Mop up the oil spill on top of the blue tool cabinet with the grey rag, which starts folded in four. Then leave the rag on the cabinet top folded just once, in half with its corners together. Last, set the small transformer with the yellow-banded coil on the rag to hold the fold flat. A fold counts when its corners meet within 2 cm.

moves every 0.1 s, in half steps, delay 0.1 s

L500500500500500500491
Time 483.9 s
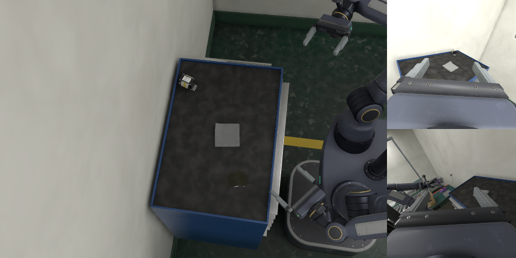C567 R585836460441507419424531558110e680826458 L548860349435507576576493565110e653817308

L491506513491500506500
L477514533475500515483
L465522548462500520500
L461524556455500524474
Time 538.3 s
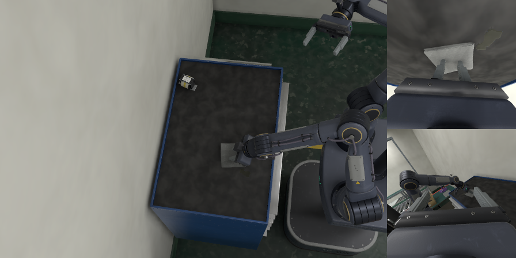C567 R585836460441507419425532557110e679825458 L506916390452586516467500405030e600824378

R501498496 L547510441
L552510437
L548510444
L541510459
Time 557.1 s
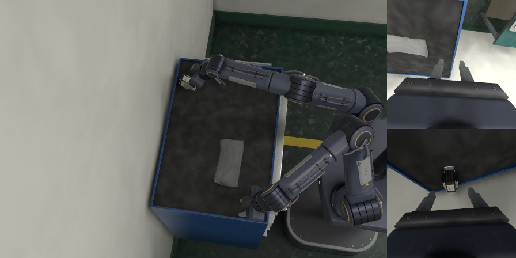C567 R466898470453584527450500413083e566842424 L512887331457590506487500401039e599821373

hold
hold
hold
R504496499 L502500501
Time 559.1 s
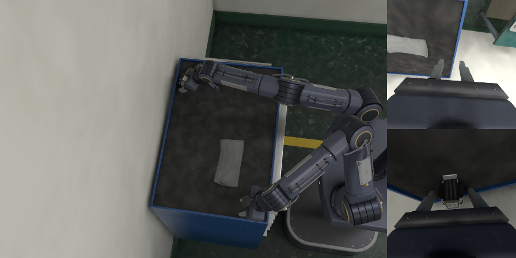C567 R458915476453584527450500413083e558855429 L512888331457590506487500401039e599821373

hold
R504498499500500500460
R504498499500500500460
R502496500500500500460
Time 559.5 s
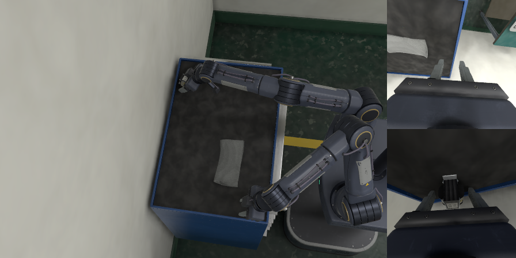C567 R459915476453584527450500413083e558855429 L512888331457590506487500401039e599821373

hold
hold
R504500499500500500460
R504500499500500500460
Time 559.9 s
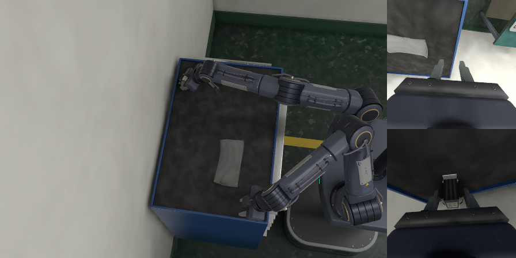C567 R458914476453584527450500413050e558855429 L512888331457590506487500401039e599821373

R504500499500500500490
R502500500500500500490
R502500500500500500490
hold
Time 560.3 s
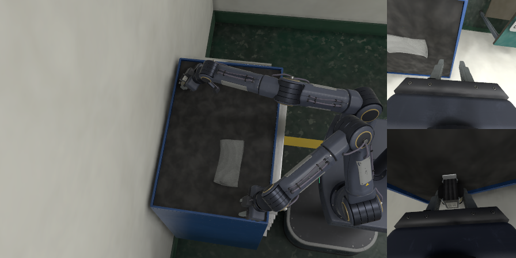C567 R458914476453584527450500413050e558855429 L512888331457590506487500401039e599821373

hold
hold
hold
hold
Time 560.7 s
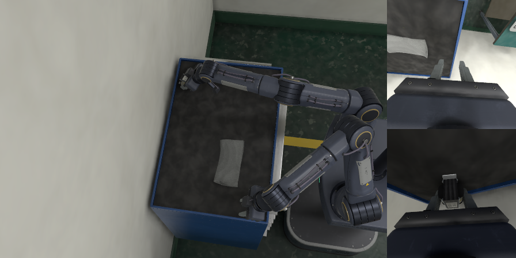C567 R458914476453584527450500413050e558855429 L512888331457590506487500401039e599821373

Re504492516
Re507486527
Re508488531
Re507492529
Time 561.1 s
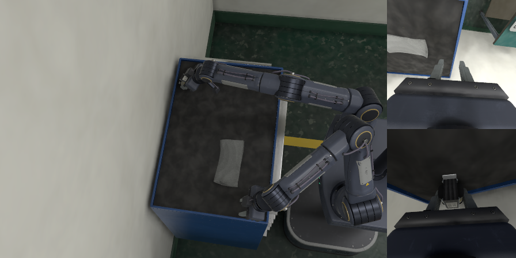C567 R458914476452584528450500413050e559852433 L512888331457590506487500401039e599821373

Re508494531
Re506496531
R505488497e509490527
R511470493e512480515
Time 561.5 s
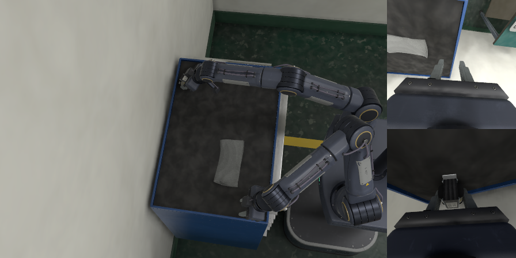C567 R459914476453584528450500413050e561850438 L512888331457590506487500401039e599821373

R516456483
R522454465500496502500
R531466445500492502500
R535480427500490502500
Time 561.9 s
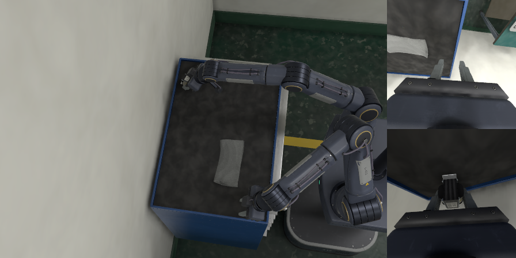C567 R463908469452584526452500412050e566841436 L512888331457590506487500401039e599821373

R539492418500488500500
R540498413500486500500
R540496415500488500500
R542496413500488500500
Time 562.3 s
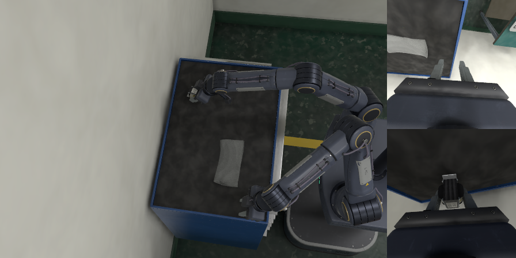C567 R470907452449583522461500408050e574832428 L512888331457590506487500401039e599821373

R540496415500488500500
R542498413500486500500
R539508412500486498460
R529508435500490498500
